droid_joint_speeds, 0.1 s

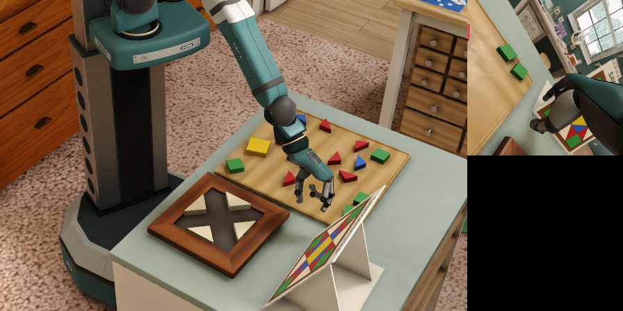R joints -10 55 79 2 -24, 763 123 78, 19 -22 -96, 87 49 7, 30, tips 15 16 124, 15 78 126, 6 44 75. Torso joints 644. Base. Camera 1789 -756 1352, -64 41 -65, 51 86 4

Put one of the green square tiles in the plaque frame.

[-0.30, 0.39, -0.71, 0.35, -0.29, 0.69, 0.000, 0.000, 0.000, 0.000, 0.000, 0.000, 0.000, 0.000, 0.000, 0.000, 0.000, 0.000, 0.00]
